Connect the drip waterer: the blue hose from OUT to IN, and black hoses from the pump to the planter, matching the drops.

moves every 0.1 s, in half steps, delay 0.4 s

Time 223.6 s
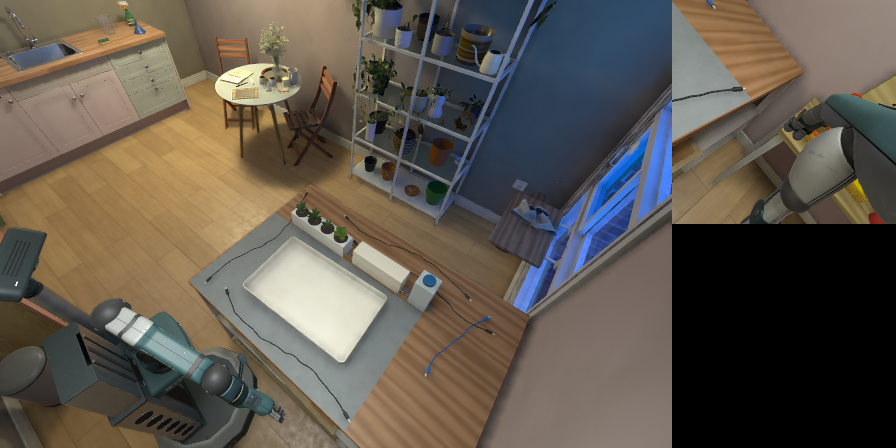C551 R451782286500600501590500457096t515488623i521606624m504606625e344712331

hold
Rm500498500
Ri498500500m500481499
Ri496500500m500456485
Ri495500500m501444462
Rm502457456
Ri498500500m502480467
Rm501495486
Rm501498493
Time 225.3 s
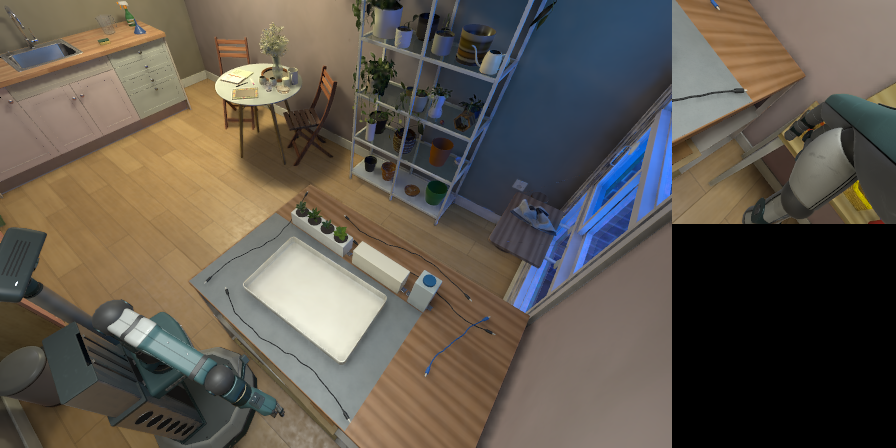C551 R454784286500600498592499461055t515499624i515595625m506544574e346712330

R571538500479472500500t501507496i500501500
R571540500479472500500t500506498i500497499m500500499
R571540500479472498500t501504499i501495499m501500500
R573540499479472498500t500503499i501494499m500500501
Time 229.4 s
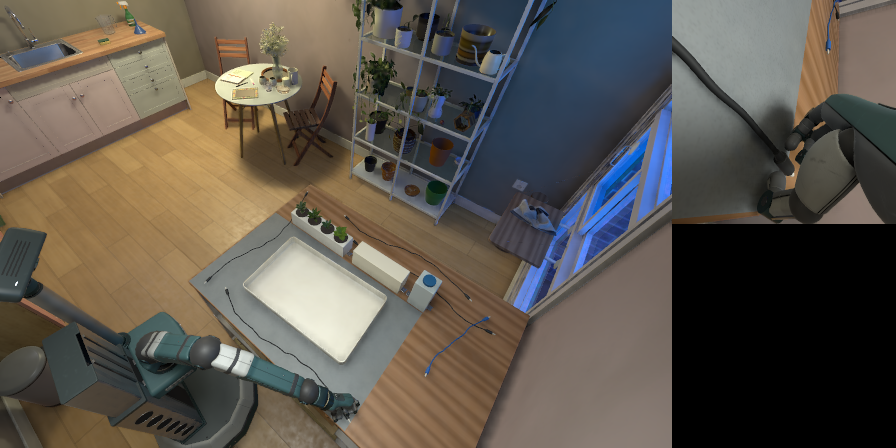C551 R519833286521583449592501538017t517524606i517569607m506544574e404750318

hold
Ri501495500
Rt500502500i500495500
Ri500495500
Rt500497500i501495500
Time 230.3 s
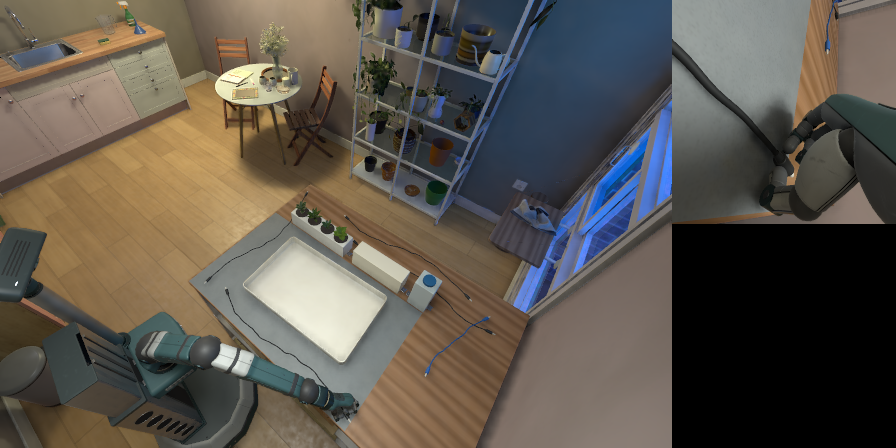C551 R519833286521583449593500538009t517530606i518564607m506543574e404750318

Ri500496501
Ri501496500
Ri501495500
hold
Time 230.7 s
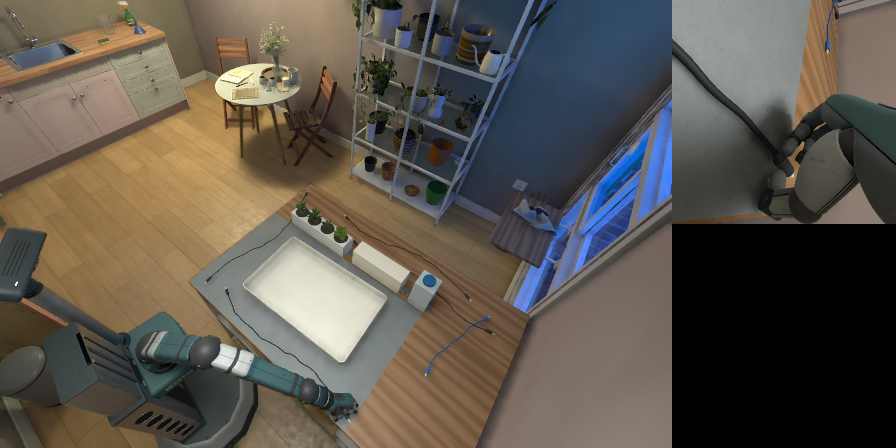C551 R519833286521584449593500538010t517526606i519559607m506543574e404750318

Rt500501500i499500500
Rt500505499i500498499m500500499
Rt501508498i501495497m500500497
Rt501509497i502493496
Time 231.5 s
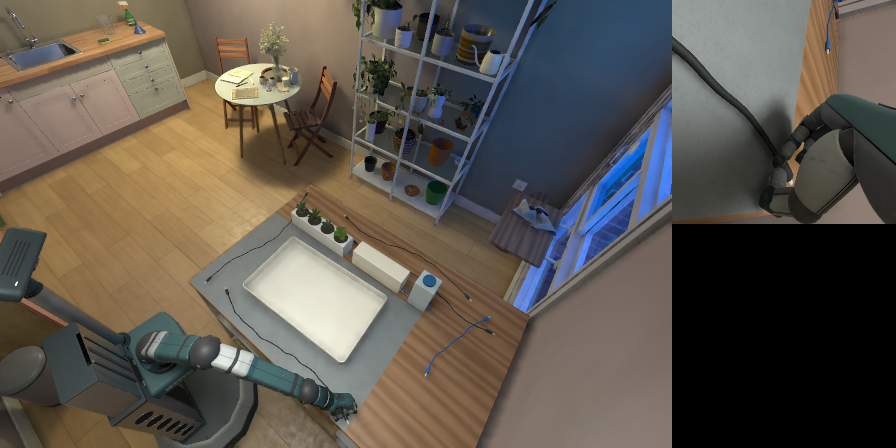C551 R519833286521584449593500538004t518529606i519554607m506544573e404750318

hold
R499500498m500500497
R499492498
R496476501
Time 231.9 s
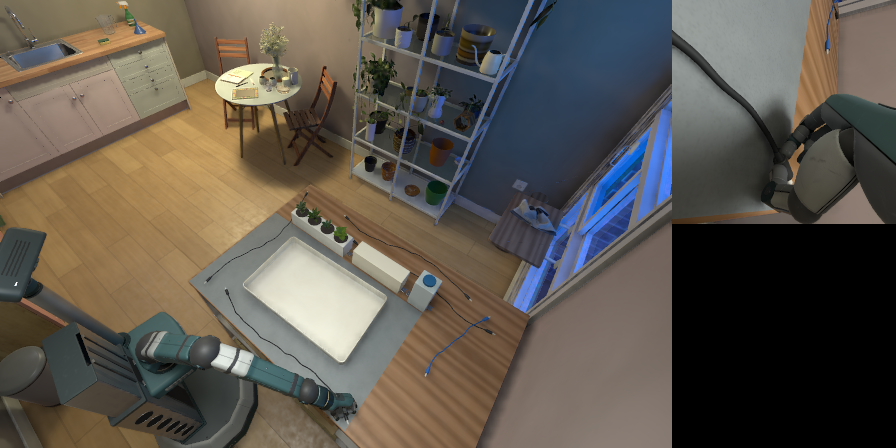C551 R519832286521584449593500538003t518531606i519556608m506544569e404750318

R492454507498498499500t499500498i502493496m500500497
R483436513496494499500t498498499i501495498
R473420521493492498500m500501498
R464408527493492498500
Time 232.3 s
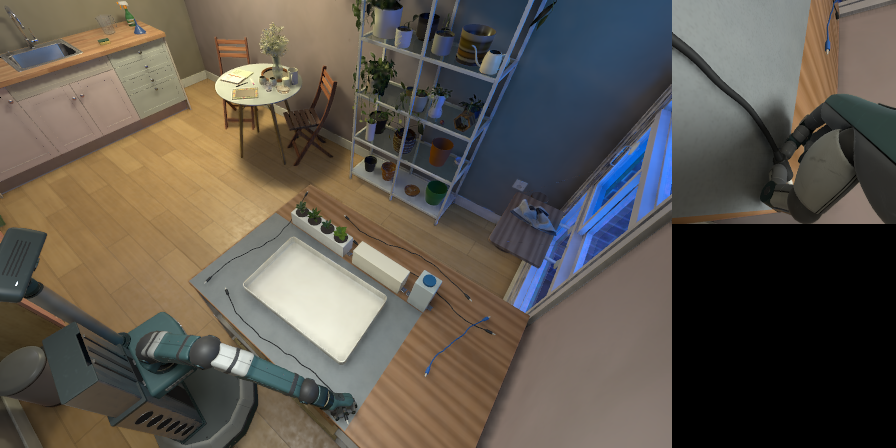C551 R518832286520584449593501538003t518531606i519555608m507544566e404750318

R461404530493490498500t500503499i501495498
R461404530491490497500
R461404530491490497500t500504499i501495497
R459402531493490498500t500502499
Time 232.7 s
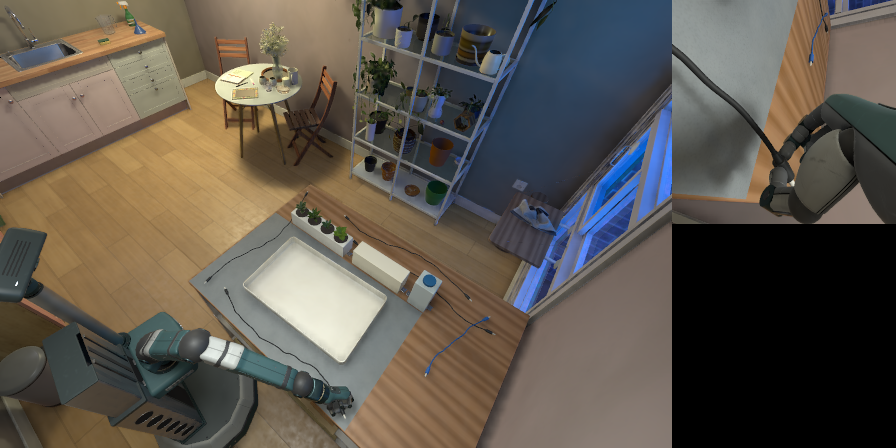C551 R514817289524581447591501542005t517529606i519554607m507544563e398742320

R459402531491490498500
R461402530491490497500
R461404530491490497500t500503498i501494496
R461404530491490497500t500501499i501495497
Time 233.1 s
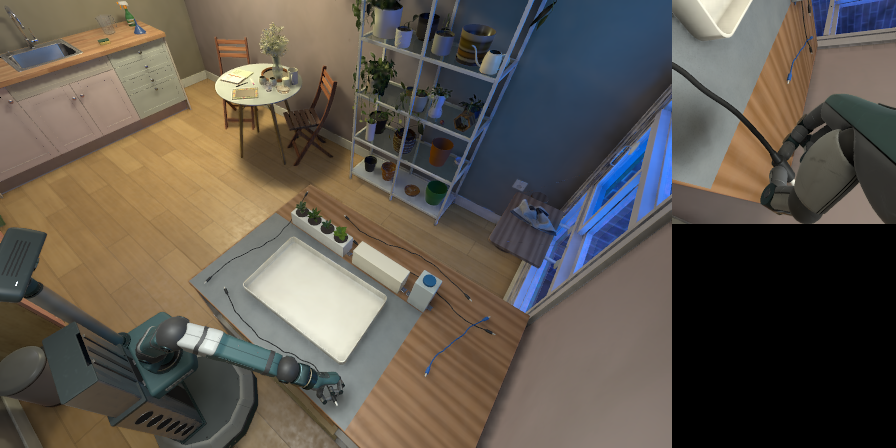C551 R506796296530577444587501549004t517530607i519554608m507545563e385729325

R459404531493490498500
R459402529493490496500
R460402527491490497500t499502499
R458404519491492497500i500495497
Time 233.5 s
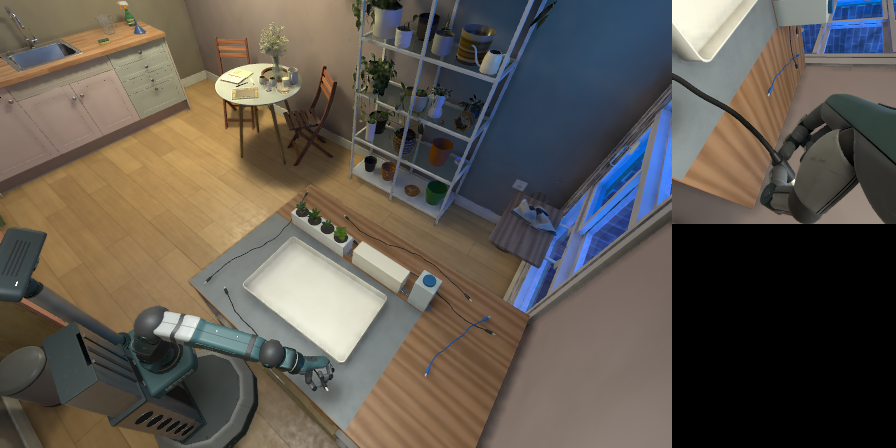C551 R498775302537572441583502555004t518530607i519554608m507545563e371720329

R452406508491494497500
R445408498491496497500t500501499
R443408490491498497500
R443410486491500497500
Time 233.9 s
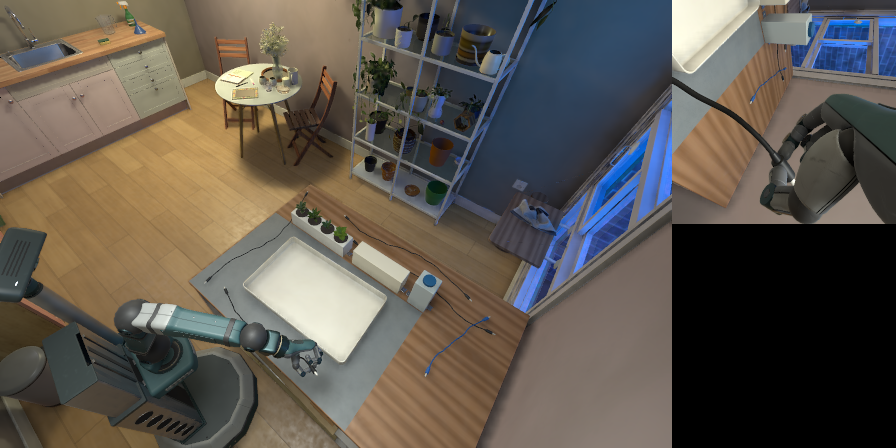C551 R489754308543567440579504561004t517530607i520554608m507545563e359715332

R443410484491500497500
R440410482491500497500
R441408484491500497500
R443410484491500497500
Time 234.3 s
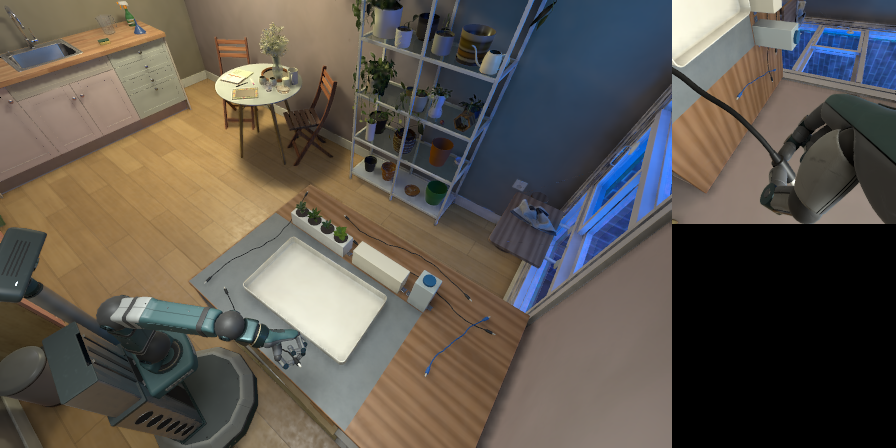C551 R478734307547561437577506563004t517530607i519554608m507545563e347713333

R442410482491500497500
R442410482489502497500
R443408484489502497500
R443412484491502497500
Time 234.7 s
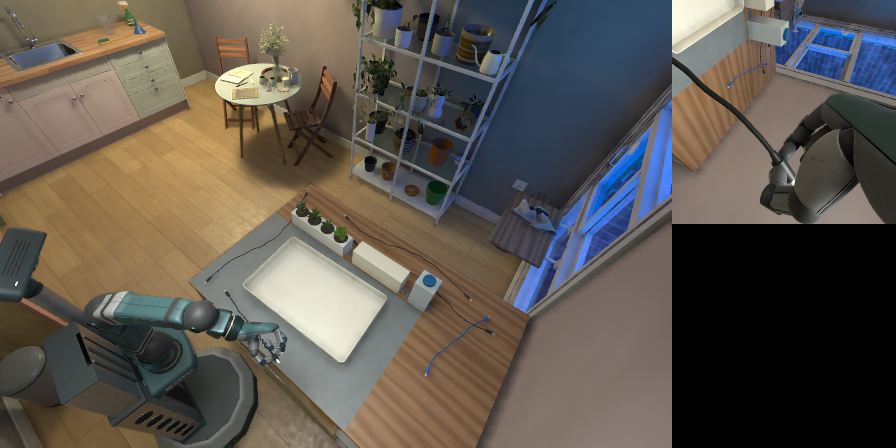C551 R465714304549555433577508563004t518530607i519554608m507545563e338712335

R445414483491502497500
R452424485491502498500
R463444488493502498500t499502499i501494497
R478466490496502499500i501495497
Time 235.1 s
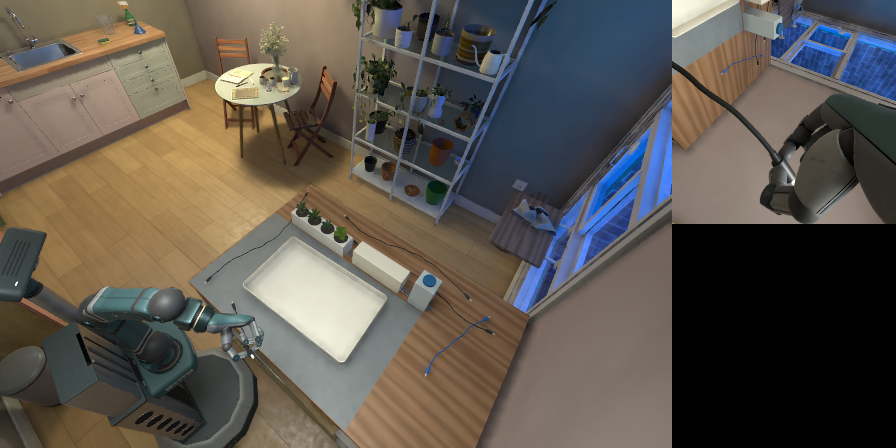C551 R453694301550549429578510562004t518530607i519554608m507545563e334712335

R490484495
hold
hold
hold
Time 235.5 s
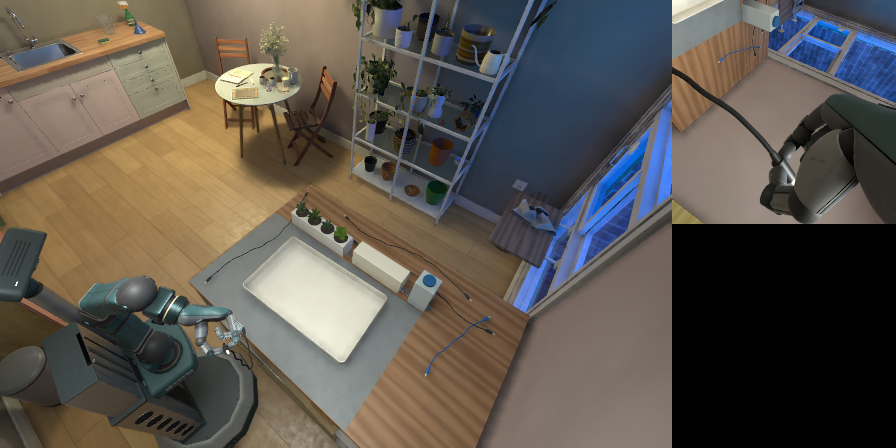C551 R444680299550544425579512560004t517530607i519554608m507545563e334712335

hold
hold
hold
hold
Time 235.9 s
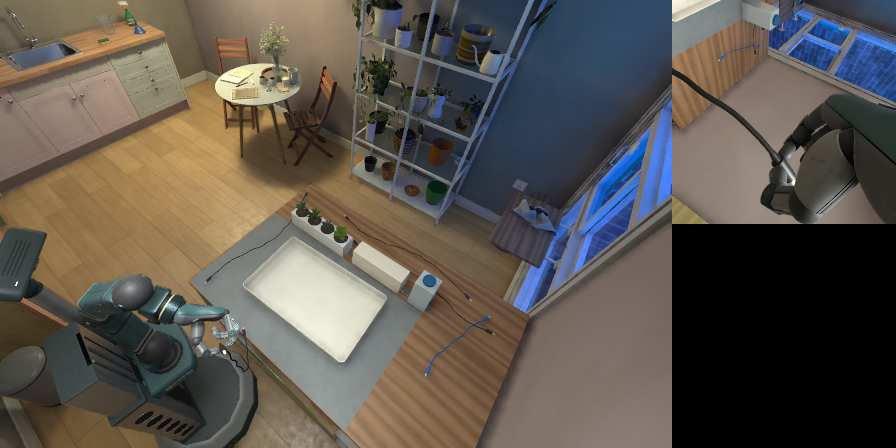C551 R443679298550544425579513560004t517530607i519554608m507545563e335712335

hold
hold
hold
hold
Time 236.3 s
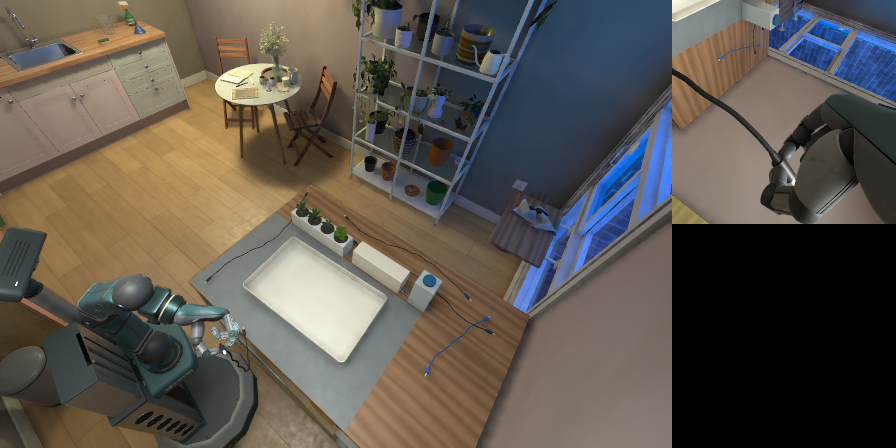C551 R443679298550544425579513560004t517530607i519554608m507545563e335712335

hold
hold
B500500501
B500500505
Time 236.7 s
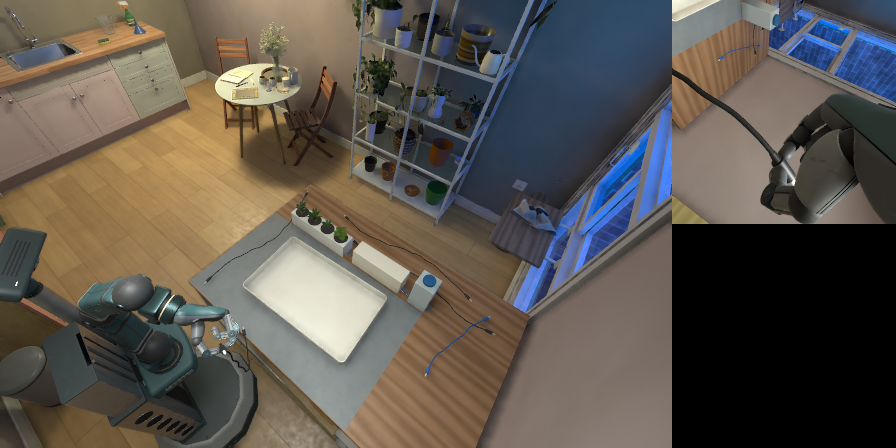C551 R443679298550544425579513560004t517530607i519554608m507545563e335712335

B499500512
B498500520
B497500528
B496500535
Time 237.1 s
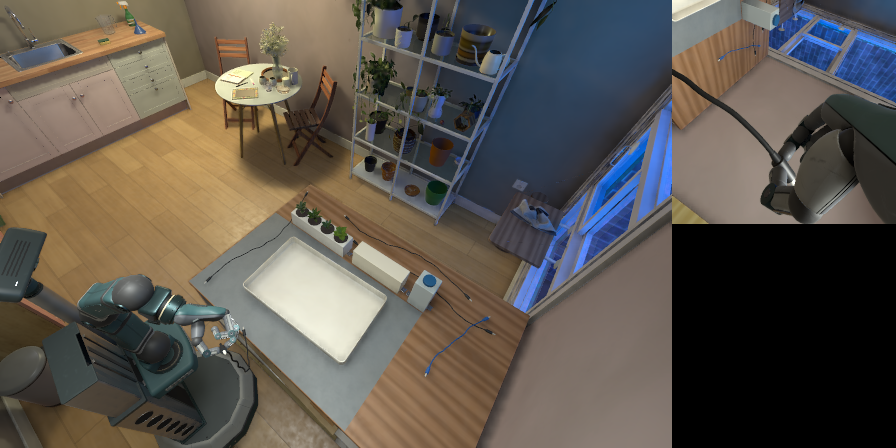C551 R443679298550544425579513560004t517530607i519554608m507545563e335712335

R501500502 B496500542
B495500549
B495500555
B494500561
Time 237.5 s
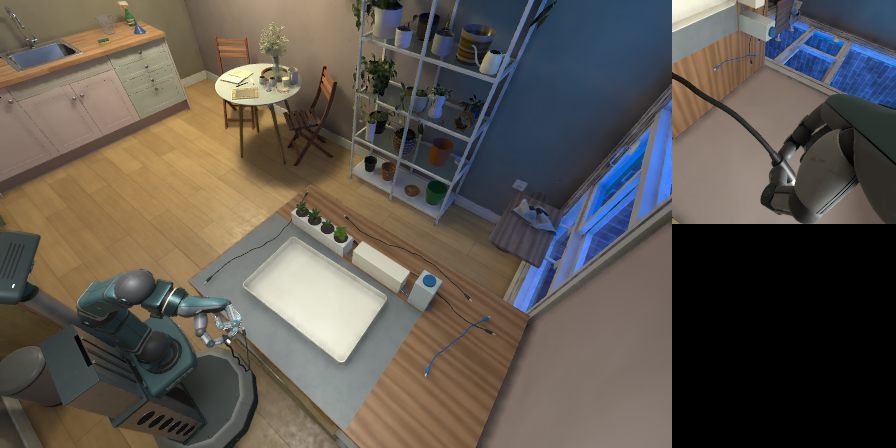C551 R444679306555544429575513565004t517530607i519554608m507545563e334712335

B494500566
B493500571
B493499575
R499500502 B492499578
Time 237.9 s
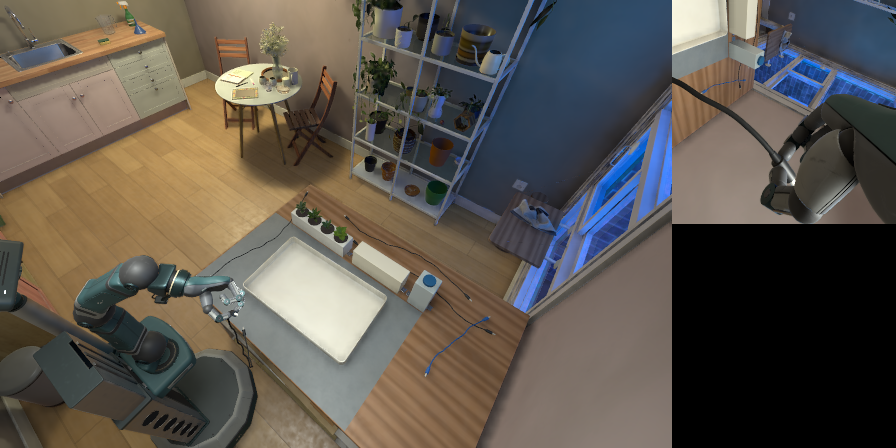C551 R444679322565544438564513576004t517530607i519554608m507545563e331712335

B492499580
B492499582
R500500500499500498500 B492499584
B492499585
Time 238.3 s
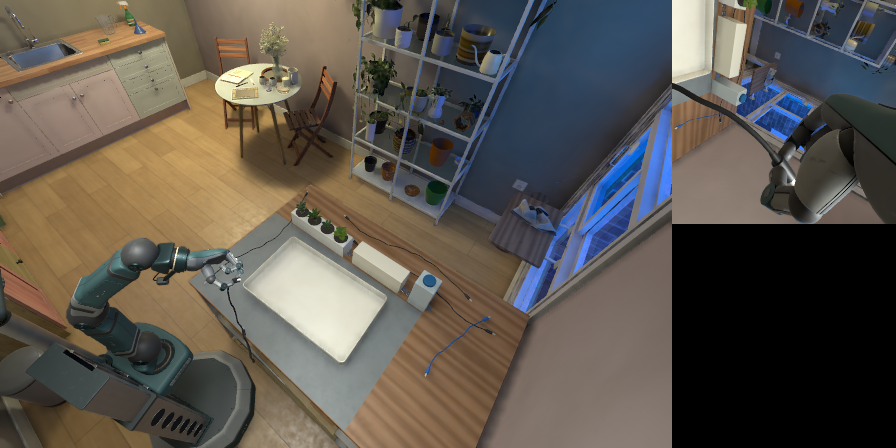C551 R440679346577544453546513588004t517530607i519554608m507545563e326712334

R500498500500500500500 B491499585
B491499585
R500500500 B492499584
B493499581
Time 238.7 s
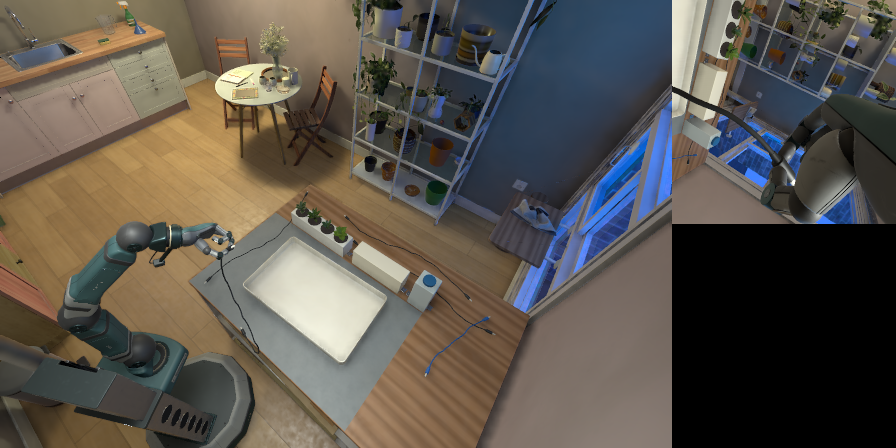C551 R429679371586543474523513596004t517530607i519554608m507545563e321712332

B493499578
B493499575
B493499571
B493499566
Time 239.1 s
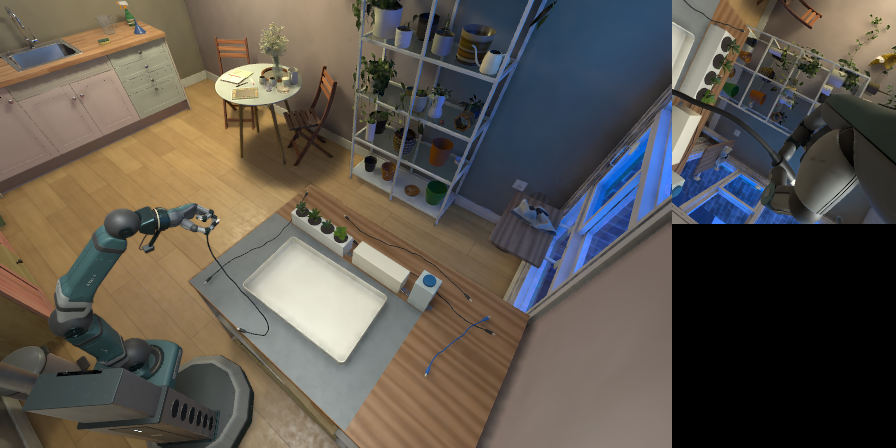C551 R412679393590543496498513599004t517530607i519554608m507545563e318712328

B494499561
B495500555
B496500548
B496500543
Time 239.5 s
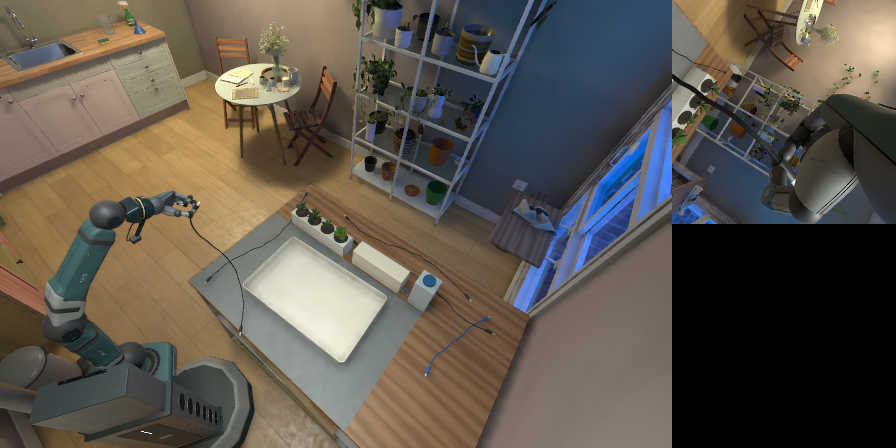C551 R393679408589543516477513596004t517530607i519554608m507545563e315712324

R502500499 B496500536
B497500529
B498500521
B499500514
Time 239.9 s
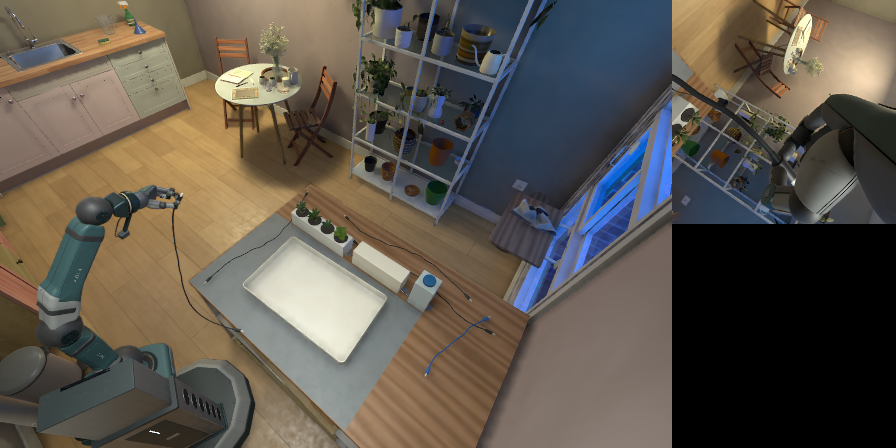C551 R377679417585543530462513591004t517530607i519554608m507545563e314712321

R500500500
hold
hold
hold
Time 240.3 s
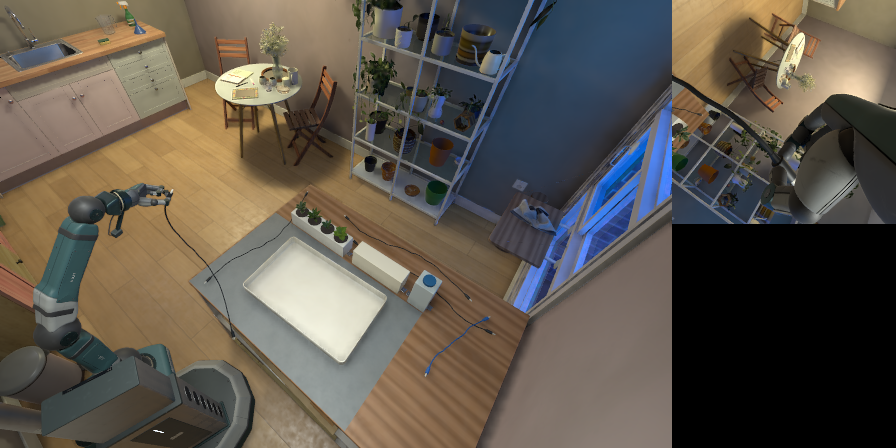C551 R369679420583543536455513588004t517530607i519554608m507545563e313712319

hold
hold
hold
hold
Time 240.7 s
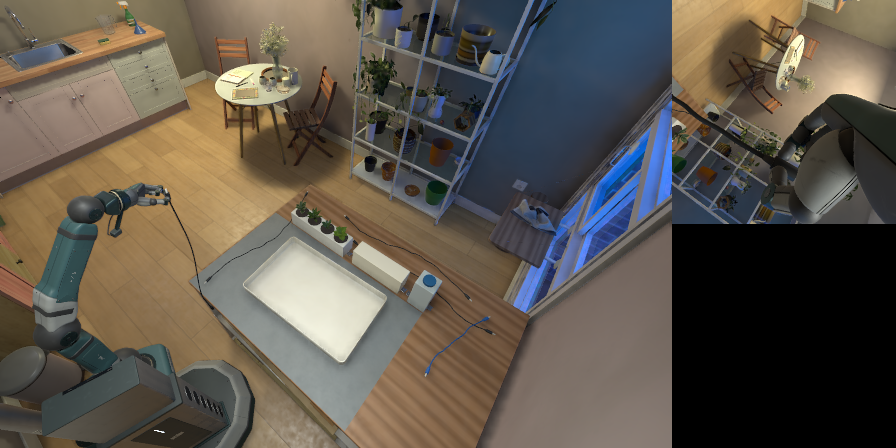C551 R368679420582543537454513588004t517530607i519554608m507545563e313712319

hold
hold
hold
hold
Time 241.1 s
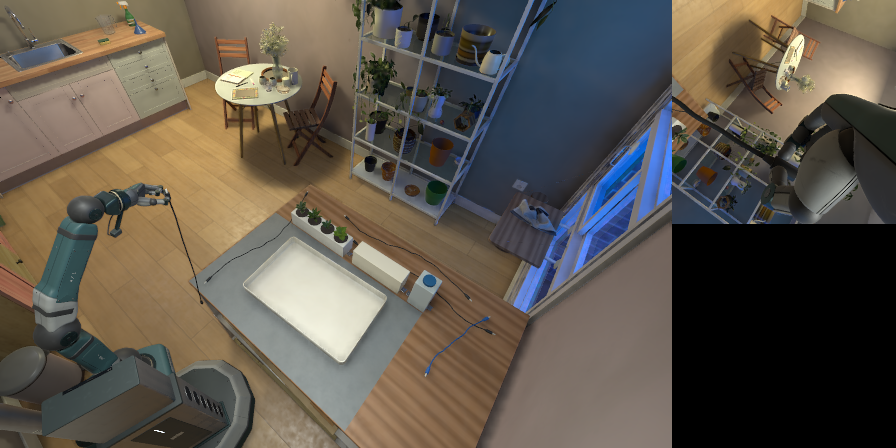C551 R369679420582543537454513588004t517530607i519554608m507545563e313712319

hold
hold
hold
hold
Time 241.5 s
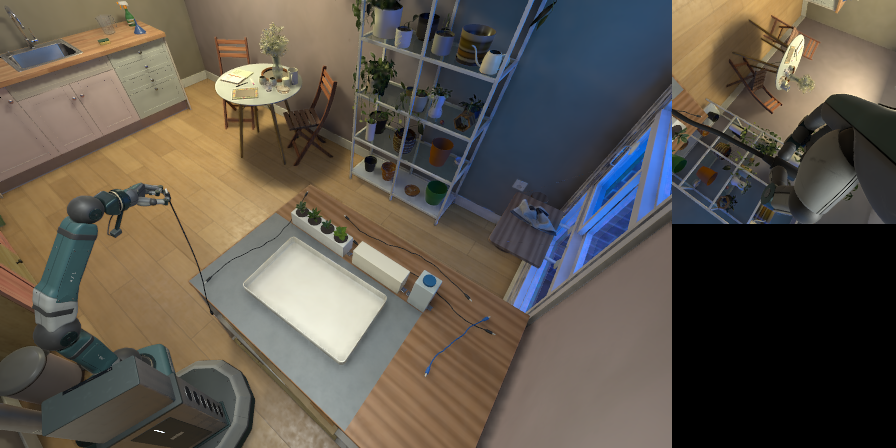C551 R369679420582543537454513588004t517530607i519554608m507545563e313712319

hold
B500500501
B506500507
B517500519
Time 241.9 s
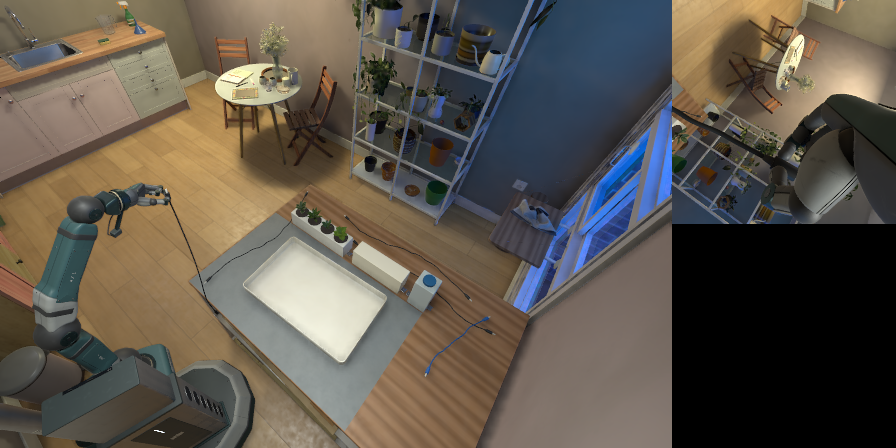C551 R369679420582543537454513588004t517530607i519554608m507545563e313712319

B530501533
R495502506 B541502546
B551503556
B559503563
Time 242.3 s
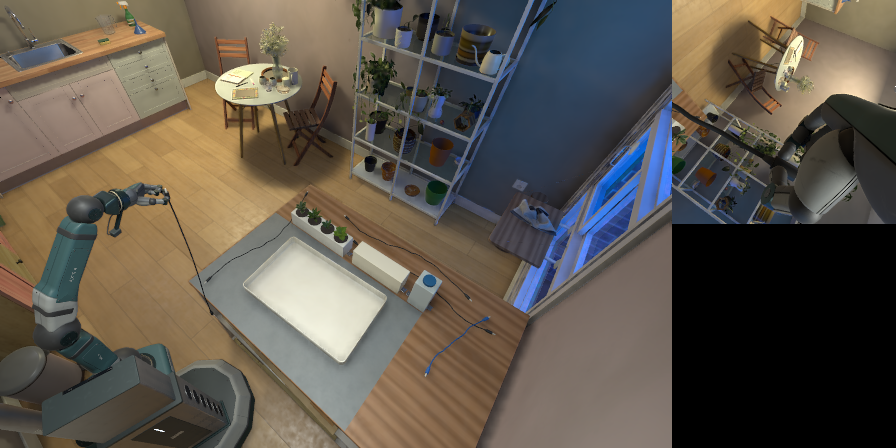C551 R367679421582543538453513587004t517530607i519554608m507545563e313712320

R497500503 B563504567
B565504570
R498498499 B564504569
B560504564
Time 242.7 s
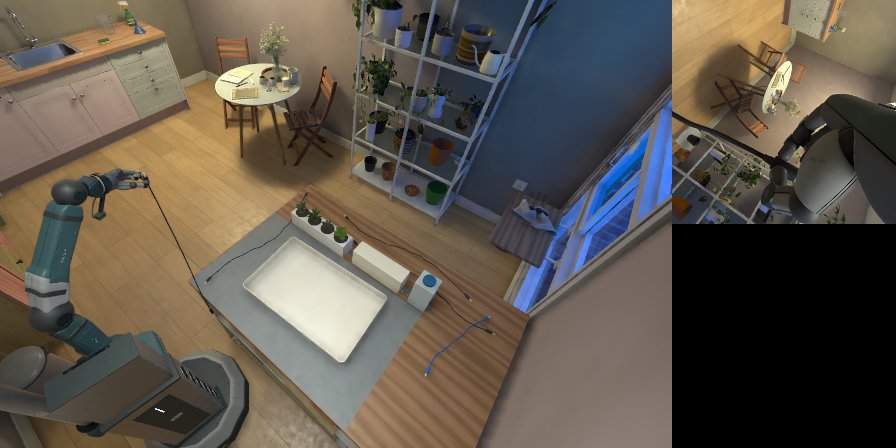C551 R338679442576543549441513580004t517530607i519554608m507545563e301712332

B553503557
B544502546
R503500497 B533502534
R504500499 B520501522
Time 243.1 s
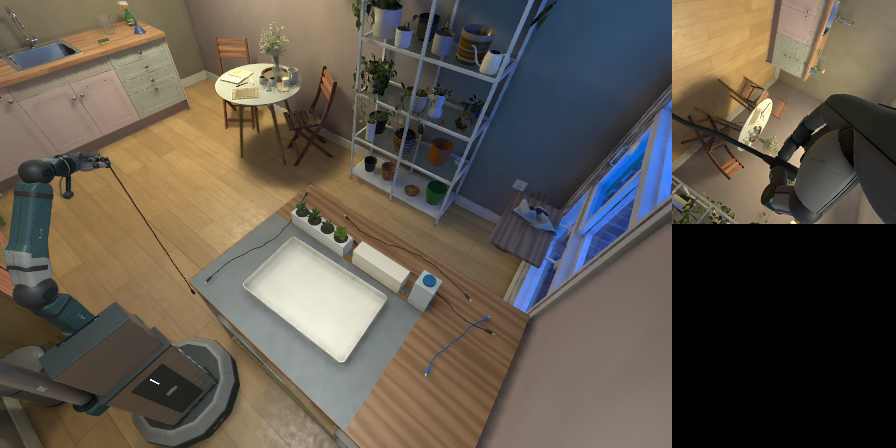C551 R293679464564543563426513566004t517530607i519554608m507545563e280712348

B508501507
R506498498 B503501497
B505501490
B511501484
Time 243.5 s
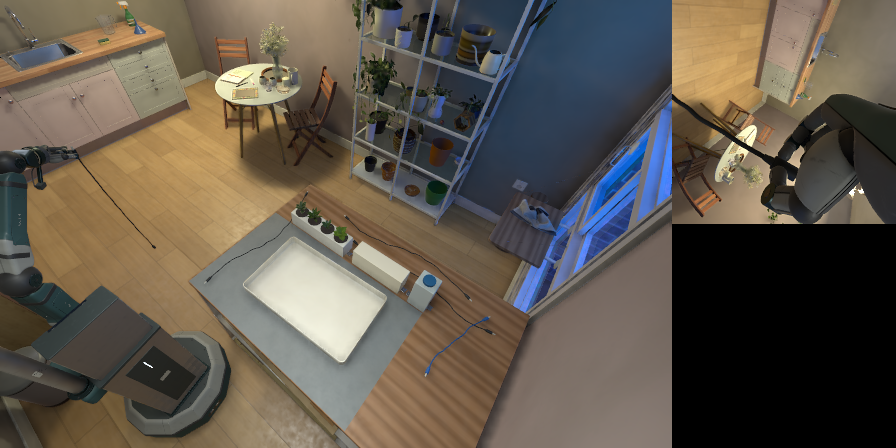C551 R262679473555543571418513556004t517530607i519554608m507545563e262712357

B516500477
B520500469
B523500463
R500500500500500500500 B527500458
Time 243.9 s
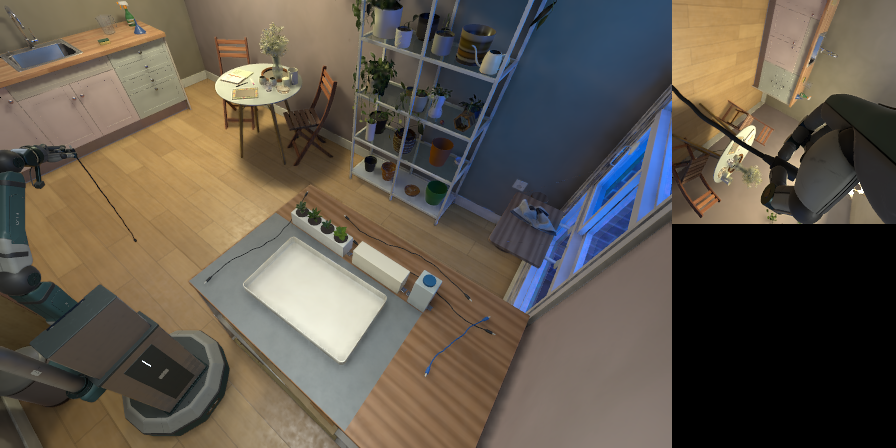C551 R262679474556543571419513557004t517530607i519554608m507545563e260712359

B531499451
R501500502 B535499444
B538498439
B542498435
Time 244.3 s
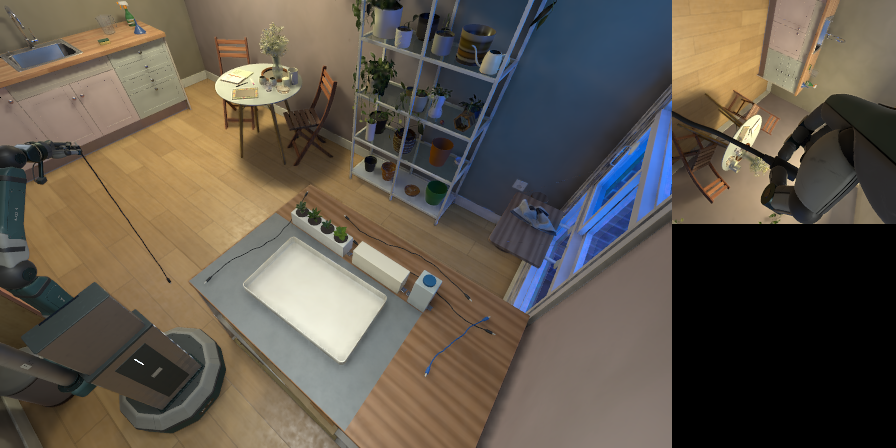C551 R265679479562543565424513564004t517530607i519554608m507545563e254712364

R502500499 B545497430
B547497426
B549496423
B552496421
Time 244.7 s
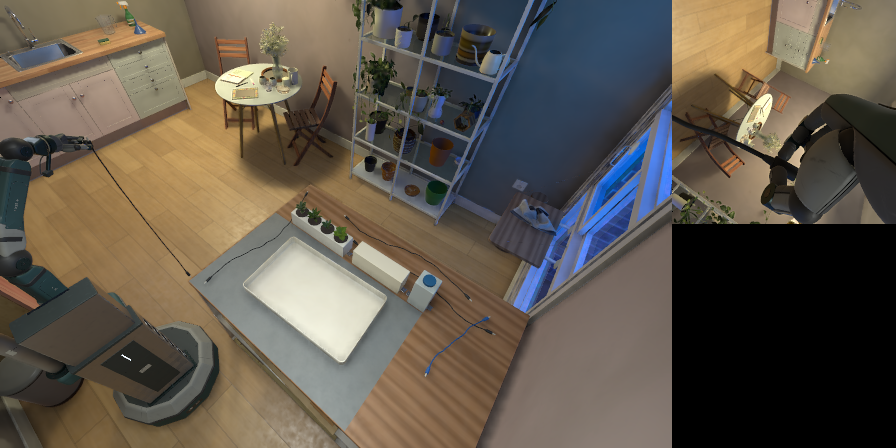C551 R272679487572543555435513575004t517530607i519554608m507545563e243712375

B554495419
B556495416
B557495415
B558495415
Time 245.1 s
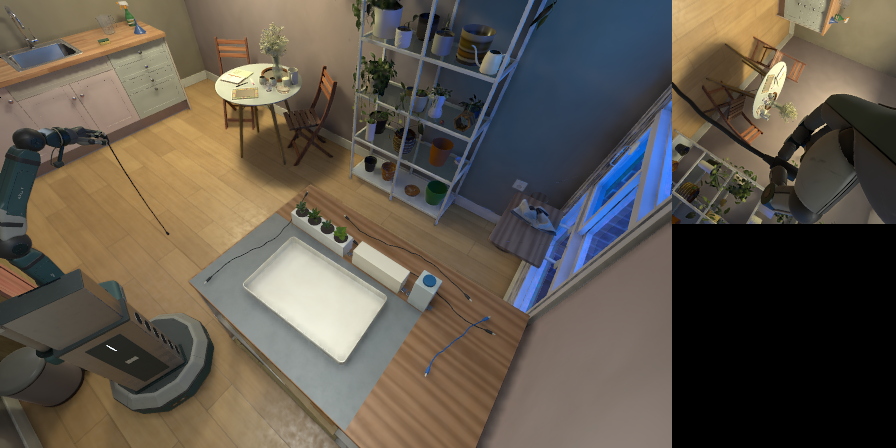C551 R284679495582543538453513587004t517530607i519554608m507545563e232712391

R502500501500500500500 B558495415
B559494414
B559494414
B558495417
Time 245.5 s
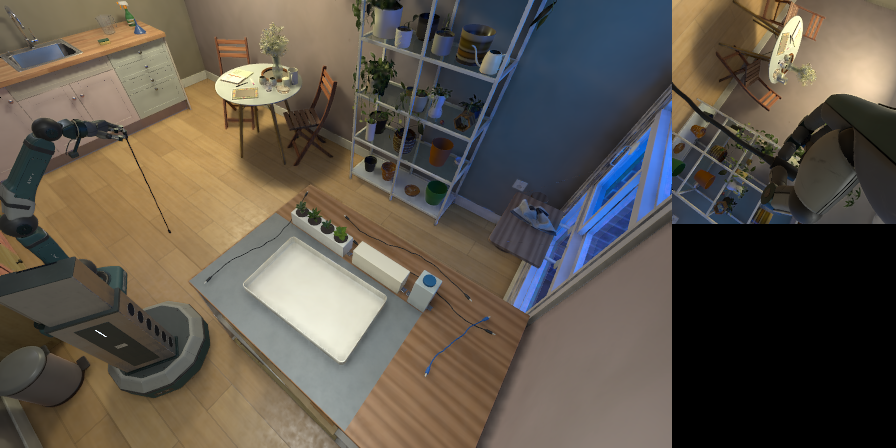C551 R300679502589543517476513596004t517530607i519554608m507545563e224712414

B557495419
B557495418
B555495420
B554495423
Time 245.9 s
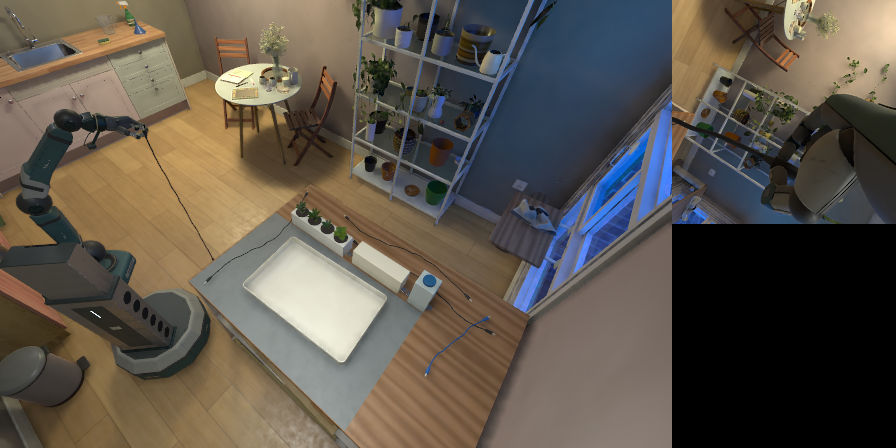C551 R318679505590543493502513599004t517530607i519554608m507545563e221712440

B552495426
B549496429
B546496433
R499500496 B544496436
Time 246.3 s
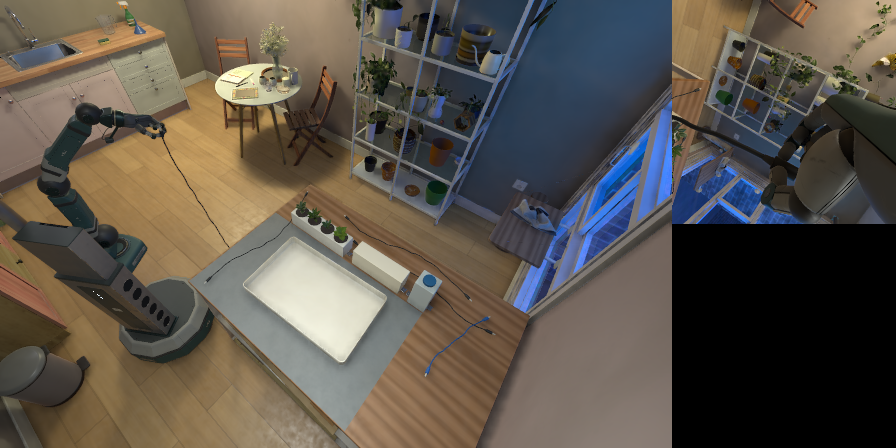C551 R335679504586543471526513596004t517530607i519554608m507545563e225712464

B542496441
B538497448
B534497454
B531498459
